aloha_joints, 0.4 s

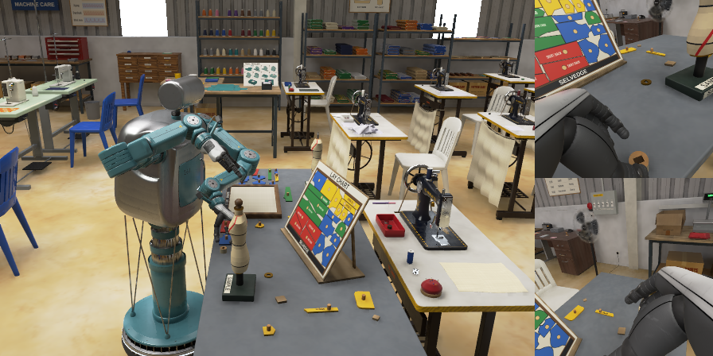R joints 135 74 -97 138 60 -94 138, 487 -314 358, 65 30 -70, 44 -90 3, 63, tips 15 -6 125, 15 100 126, 6 44 74. L joints 75 -11 -101 93 17 -75 132, 399 -235 47, 4 -57 -82, -100 -6 -1, 24, tips 15 -20 125, 15 -74 125, 6 -44 74. Torso joints 257. Base. Camera 1057 -1702 854, -30 89 -33, 95 32 1
[1.318, -0.197, -1.769, 1.617, 0.289, -1.303, 2.302, 0.25, 0.015, -0.020, 0.125, 0.015, -0.074, 0.125, 0.006, -0.044, 0.074, 2.363, 1.286, -1.696, 2.411, 1.045, -1.633, 2.405, 0.65, 0.015, -0.006, 0.125, 0.015, 0.100, 0.126, 0.006, 0.044, 0.074, 0.257, 0.000, 0.000, 0.000]

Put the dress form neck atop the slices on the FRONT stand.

[1.175, -0.211, -1.730, 1.524, 0.175, -1.265, 2.222, 0.25, 0.015, -0.020, 0.125, 0.015, -0.074, 0.125, 0.006, -0.044, 0.075, 2.363, 1.287, -1.696, 2.411, 1.045, -1.633, 2.405, 0.65, 0.015, -0.006, 0.125, 0.015, 0.099, 0.126, 0.006, 0.043, 0.073, 0.257, 0.000, 0.000, 0.000]
